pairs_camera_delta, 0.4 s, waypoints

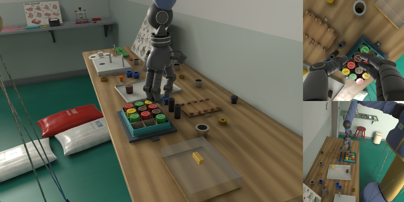R 37 -17 828, 4 89 46, -58 40 -71, 33, tips 0 -28 177, 15 27 178, -15 27 178. Camera 460, -4 -89 -45

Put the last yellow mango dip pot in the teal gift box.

position x=+24 y=-67 z=+127 rotation rx=-0.1 ry=-0.7 rz=-0.6 grip=+1 thumb thumb_x=+0 thumb_y=+0 thumb_z=+0 index index_x=+0 index_y=+0 index_z=+0 middle middle_x=+0 middle_y=+0 middle_z=+0
